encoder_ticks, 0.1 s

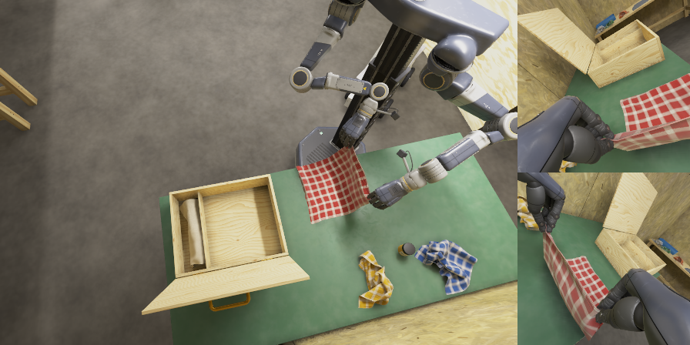R joints -13 57 -92 103 10 -105 104, 335 137 1015, 16 12 -98, 98 7 17, 0, tips 12 41 126, 18 50 125, 3 49 125, -13 47 122, -28 49 109. L joints 97 72 -105 104 82 -35 -10, 451 344 1005, 13 -15 -98, -95 25 -17, 0, tips 15 -40 125, 22 -51 126, 4 -47 125, -12 -47 121, -28 -49 110. Torso joints 699. Base. Camera 1003 282 2060, -27 -28 -92, -72 69 0
1896,2696,1005,3224,2159,855,3227,0,12,41,126,18,50,125,3,49,125,-13,47,122,-28,49,109,3150,2864,854,3228,2981,1654,1931,0,15,-40,125,22,-51,126,4,-47,125,-12,-47,121,-28,-49,110,699,0,0,2048

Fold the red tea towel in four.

1884,2696,1006,3226,2159,844,3230,0,18,70,114,20,36,120,4,42,122,-13,47,122,-28,49,109,3164,2864,854,3232,2990,1656,1917,0,18,-63,114,20,-37,120,5,-41,122,-12,-47,121,-28,-49,110,699,-23,14,2048
